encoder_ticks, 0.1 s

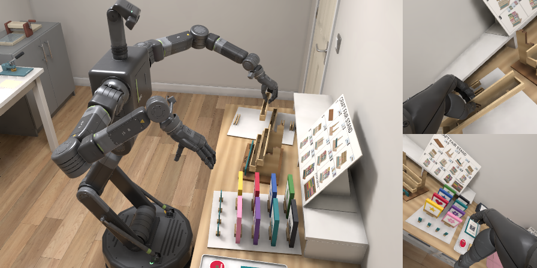R joints -19 86 46 118 83 -82 24, 375 -429 362, 0 0 -100, 100 1 0, 96, tips 15 -12 123, 21 106 124, 4 106 125, -13 107 122, -28 104 102. L joints 95 50 -113 72 86 -37 21, 618 352 167, 1 0 -100, -99 12 -1, 0, tips 15 -39 124, 23 -54 125, 6 -53 125, -10 -43 56, -22 -42 51. Torso joints 375. Base. Camera 563 -1367 1128, -14 81 -57, 99 16 -1
1830,3023,2576,3385,2998,1113,2325,96,15,-12,123,21,106,124,4,106,125,-13,107,122,-28,104,102,3127,2615,766,2867,3028,1628,2288,0,15,-39,124,23,-54,125,6,-53,125,-10,-43,56,-22,-42,51,375,0,0,2048

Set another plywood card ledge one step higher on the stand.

1831,3023,2576,3384,2999,1113,2324,96,15,-12,123,21,106,124,4,106,125,-13,107,122,-28,104,102,3171,2582,767,2913,2985,1576,2382,0,16,-50,120,22,-48,123,5,-48,123,-11,-42,57,-21,-42,51,375,0,0,2048
